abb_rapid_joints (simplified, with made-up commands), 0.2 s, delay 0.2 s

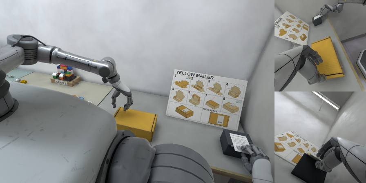R joints -6 20 43 93 121 -43 -89, 545 -582 877, 94 7 -34, 34 0 94, 14, tips 16 35 134, 25 65 135, 7 66 135, -11 64 131. L joints 82 44 -85 102 93 -51 1, 612 33 928, -16 17 -97, -29 93 21, 42, tips 14 -22 134, 25 -80 136, 6 -80 135, -11 -80 131. Torso joints 732. Base. Camera -45 -214 1437, 84 20 -50, 26 -96 6
T_ROB_R: MoveAbsJ [-5.6,19.8,42.9,93.3,120.9,-43.0,-88.7], v10, fine, tool0;
T_ROB_R: g_MoveTo 14.4;
T_ROB_R: Set_thumb [16.0,34.8,134.1];
T_ROB_R: Set_index [24.9,65.2,135.5];
T_ROB_R: Set_middle [6.7,65.6,135.4];
T_ROB_R: Set_ring [-11.3,63.7,131.1];
T_ROB_L: MoveAbsJ [82.1,44.1,-85.3,101.8,93.5,-50.9,1.3], v10, fine, tool0;
T_ROB_L: g_MoveTo 41.6;
T_ROB_L: Set_thumb [13.9,-22.1,134.0];
T_ROB_L: Set_index [24.8,-79.8,135.9];
T_ROB_L: Set_middle [6.2,-79.9,135.2];
T_ROB_L: Set_ring [-11.5,-80.1,131.2];
Set_torso [731.9];
Set_base [0.0,0.0,0.0];

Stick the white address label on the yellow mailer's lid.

T_ROB_R: MoveAbsJ [-5.6,19.9,42.8,93.3,120.8,-42.8,-88.5], v10, fine, tool0;
T_ROB_R: g_MoveTo 1.3;
T_ROB_R: Set_thumb [17.3,41.0,134.1];
T_ROB_R: Set_index [25.0,57.3,135.6];
T_ROB_R: Set_middle [6.7,57.6,135.4];
T_ROB_R: Set_ring [-11.3,56.4,131.5];
T_ROB_L: MoveAbsJ [82.1,44.1,-85.2,101.8,93.5,-50.9,1.2], v10, fine, tool0;
T_ROB_L: g_MoveTo 41.7;
T_ROB_L: Set_thumb [14.1,-22.2,134.1];
Set_base [0.1,-0.1,0.0];
